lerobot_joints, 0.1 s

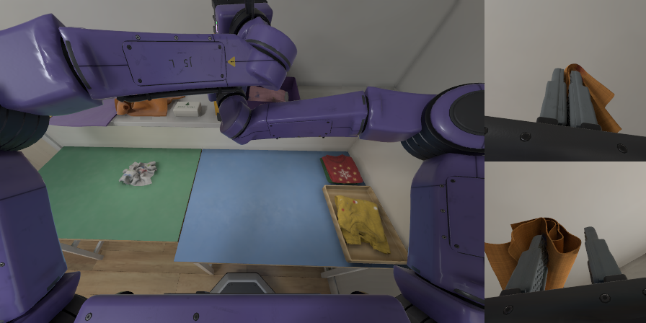R joints 124 16 67 102 -163 -78 144, 603 71 601, 86 32 41, -34 94 0, 44. L joints 139 10 71 90 -112 -110 -49, 594 32 706, 91 32 28, 34 -94 0, 7. Torso joints 789. Base. Head 0 50. Camera 127 0 740, 64 0 -77, 0 -100 0
{"right_j1.pos": 124.3, "right_j2.pos": 16.3, "right_j3.pos": 67.3, "right_j4.pos": 101.8, "right_j5.pos": -163.1, "right_j6.pos": -78.5, "right_j7.pos": 143.9, "right_grip.pos": 47, "left_j1.pos": 139.4, "left_j2.pos": 10.3, "left_j3.pos": 70.6, "left_j4.pos": 90.3, "left_j5.pos": -112.0, "left_j6.pos": -109.7, "left_j7.pos": -49.2, "left_grip.pos": 7, "t1.pos": 788.8, "forward.pos": 0.0, "left.pos": 0.0, "turn_left.pos": 0.0, "pan.pos": 0.0, "tilt.pos": 50.0}

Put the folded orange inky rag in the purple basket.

{"right_j1.pos": 124.4, "right_j2.pos": 16.2, "right_j3.pos": 67.1, "right_j4.pos": 101.0, "right_j5.pos": -163.5, "right_j6.pos": -77.5, "right_j7.pos": 143.9, "right_grip.pos": 4, "left_j1.pos": 139.4, "left_j2.pos": 10.2, "left_j3.pos": 70.6, "left_j4.pos": 90.3, "left_j5.pos": -112.1, "left_j6.pos": -109.7, "left_j7.pos": -49.1, "left_grip.pos": 5, "t1.pos": 788.9, "forward.pos": 0.0, "left.pos": 0.0, "turn_left.pos": 0.0, "pan.pos": 0.0, "tilt.pos": 50.0}
